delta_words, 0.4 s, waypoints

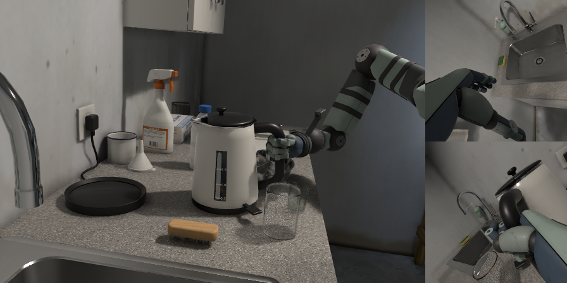R 173 227 803, -1 0 -100, -100 -5 1, 0, tips 29 54 85, 17 34 55, 5 31 54, -7 28 46. L 302 -53 454, 0 100 0, 82 0 57, 81, tips 13 10 103, 18 -89 104, 3 -89 105, -11 -90 102. Camera 378, 2 26 97, 100 -7 0

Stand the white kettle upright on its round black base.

R left 43 up 45 near 8 tipnear 4 tipleft 4t500500500i500506493m500509496r499509496 L right 3 up 1 near 1 tipaway 0
